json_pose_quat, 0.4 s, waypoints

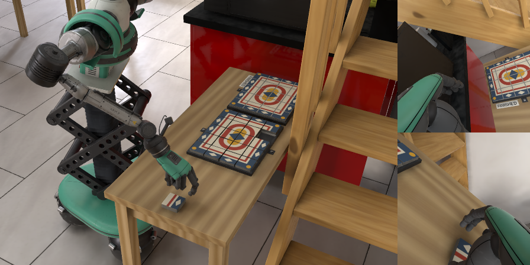R 410 -530 49, -1 0 -100, 95 -31 -1, 63, tips 15 8 124, 24 85 126, 7 85 126, -10 40 66, -22 39 59. L 478 275 382, 0 0 -100, -100 0 0, 96, tips 15 12 123, 21 -106 124, 4 -106 125, -13 -107 122, -28 -104 102. Camera 624 -1619 1081, -12 79 -60, 99 15 1
{"right": {"position": [0.410, -0.530, 0.049], "rotation": [0.002, -0.809, -0.588, 0.003], "gripper": 0.063, "thumb": [0.015, 0.008, 0.124], "index": [0.024, 0.085, 0.126], "middle": [0.007, 0.085, 0.126], "ring": [-0.010, 0.040, 0.066], "little": [-0.022, 0.039, 0.059]}, "left": {"position": [0.478, 0.275, 0.382], "rotation": [0.001, 0.707, -0.707, 0.000], "gripper": 0.096, "thumb": [0.015, 0.012, 0.123], "index": [0.021, -0.106, 0.124], "middle": [0.004, -0.106, 0.125], "ring": [-0.013, -0.107, 0.122], "little": [-0.028, -0.104, 0.102]}}

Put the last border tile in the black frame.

{"right": {"position": [0.394, -0.558, 0.040], "rotation": [0.001, -0.810, -0.587, 0.003], "thumb": [0.015, 0.007, 0.124], "index": [0.024, 0.086, 0.126], "middle": [0.007, 0.086, 0.126], "little": [-0.021, 0.039, 0.060]}}
